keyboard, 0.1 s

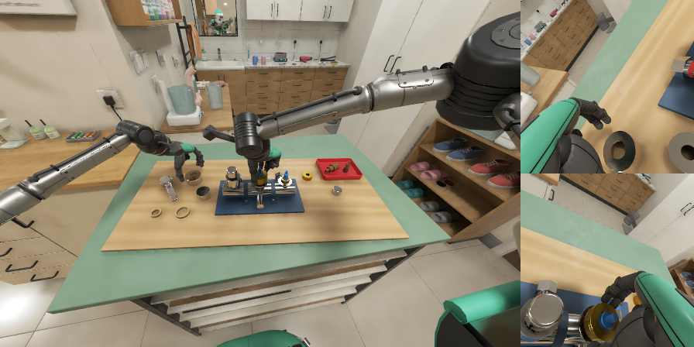R 5 356 393, 1 100 1, 36 -1 93, 52, tips 15 13 124, 24 80 125, 6 80 125, -10 41 60, -22 40 54. L -236 404 464, 1 100 0, -42 1 -91, 75, tips 15 -2 124, 24 -91 125, 6 -91 125, -10 -40 66, -21 -39 60. Base. Head -11 36. Camera 1334, 1 67 75, 100 -2 0

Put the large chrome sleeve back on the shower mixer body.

R> f1 s1 q11 little 0 0 1
